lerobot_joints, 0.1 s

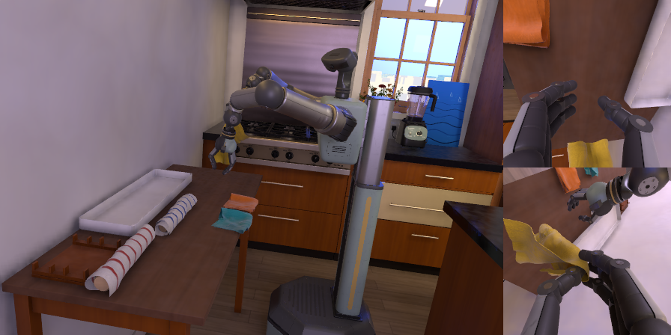R joints 104 48 -77 114 -59 12 103, 555 -33 315, 32 67 -68, 30 61 74, 0, tips 0 -8 145, 23 -3 144, 0 8 149, -23 -3 144. L joints 114 40 -112 110 -69 7 -20, 547 172 111, 18 -9 -98, 98 1 18, 32, tips 0 26 144, 23 -24 147, 0 -24 147, -23 -25 147. Torso joints 685. Base. Camera 232 1675 545, 11 -96 -27, -99 -14 8
{"right_j1.pos": 104.0, "right_j2.pos": 47.7, "right_j3.pos": -76.7, "right_j4.pos": 113.5, "right_j5.pos": -59.3, "right_j6.pos": 12.2, "right_j7.pos": 103.3, "right_grip.pos": 0, "right_thumb_x.pos": 0.0, "right_thumb_y.pos": -8.1, "right_thumb_z.pos": 145.5, "right_index_x.pos": 23.0, "right_index_y.pos": -2.8, "right_index_z.pos": 144.1, "right_middle_x.pos": 0.0, "right_middle_y.pos": 8.0, "right_middle_z.pos": 149.0, "right_ring_x.pos": -23.0, "right_ring_y.pos": -3.0, "right_ring_z.pos": 143.9, "left_j1.pos": 113.7, "left_j2.pos": 39.8, "left_j3.pos": -111.7, "left_j4.pos": 110.2, "left_j5.pos": -69.2, "left_j6.pos": 6.7, "left_j7.pos": -19.9, "left_grip.pos": 25, "left_thumb_x.pos": 0.0, "left_thumb_y.pos": 25.7, "left_thumb_z.pos": 144.4, "left_index_x.pos": 23.0, "left_index_y.pos": -23.9, "left_index_z.pos": 147.0, "left_middle_x.pos": 0.0, "left_middle_y.pos": -23.6, "left_middle_z.pos": 146.9, "left_ring_x.pos": -23.0, "left_ring_y.pos": -24.5, "left_ring_z.pos": 147.3, "t1.pos": 685.1, "forward.pos": 0.0, "left.pos": 0.0, "turn_left.pos": 0.0}

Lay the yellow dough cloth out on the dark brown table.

{"right_j1.pos": 104.0, "right_j2.pos": 47.8, "right_j3.pos": -76.7, "right_j4.pos": 113.5, "right_j5.pos": -59.3, "right_j6.pos": 12.2, "right_j7.pos": 103.4, "right_grip.pos": 0, "right_thumb_x.pos": 0.0, "right_thumb_y.pos": 4.6, "right_thumb_z.pos": 139.2, "right_index_x.pos": 23.0, "right_index_y.pos": -2.5, "right_index_z.pos": 144.3, "right_middle_x.pos": 0.0, "right_middle_y.pos": -4.7, "right_middle_z.pos": 144.3, "right_ring_x.pos": -23.0, "right_ring_y.pos": -3.4, "right_ring_z.pos": 143.7, "left_j1.pos": 113.7, "left_j2.pos": 39.8, "left_j3.pos": -111.7, "left_j4.pos": 110.2, "left_j5.pos": -69.2, "left_j6.pos": 6.7, "left_j7.pos": -19.9, "left_grip.pos": 25, "left_thumb_x.pos": 0.0, "left_thumb_y.pos": 26.0, "left_thumb_z.pos": 144.4, "left_index_x.pos": 23.0, "left_index_y.pos": -23.8, "left_index_z.pos": 147.0, "left_middle_x.pos": 0.0, "left_middle_y.pos": -23.5, "left_middle_z.pos": 147.0, "left_ring_x.pos": -23.0, "left_ring_y.pos": -25.1, "left_ring_z.pos": 146.8, "t1.pos": 685.1, "forward.pos": -0.1, "left.pos": 0.0, "turn_left.pos": 0.0}
